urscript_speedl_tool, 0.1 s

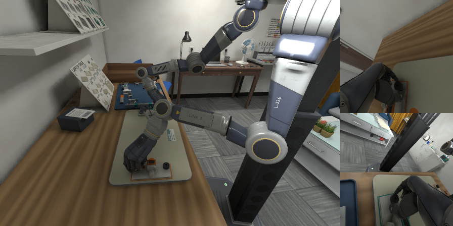R -36 464 812, 0 100 0, 83 0 -55, 18, tips 15 24 124, 15 70 126, 7 43 74, -10 40 66, -21 39 59. L -97 463 391, 0 100 0, 76 0 65, 18, tips 15 -23 125, 15 -70 126, 6 -43 73, -9 -40 66, -21 -39 59. Base. Camera 1298, 3 51 86, 100 -5 0

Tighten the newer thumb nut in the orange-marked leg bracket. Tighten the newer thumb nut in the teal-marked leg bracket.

speedl(in_tool([0.000, 0.000, 0.000, 0.00, 0.00, 0.00]), a=5) # right
rq_move(207) # right
set_thumb([0.000, 0.000, 0.000]) # right
set_index([0.000, 0.000, 0.000]) # right
set_middle([0.000, 0.000, 0.000]) # right
set_ring([0.000, 0.000, 0.000]) # right
set_little([0.000, 0.000, 0.000]) # right
speedl(in_tool([0.000, 0.000, 0.000, 0.00, 0.00, 0.00]), a=5) # left
rq_move(206) # left
set_thumb([0.000, 0.000, 0.000]) # left
set_index([0.000, 0.000, 0.000]) # left
set_middle([0.000, 0.000, 0.000]) # left
set_ring([0.000, 0.000, 0.000]) # left
set_little([0.000, 0.000, 0.000]) # left
set_base([0.000, 0.000, 0.00])
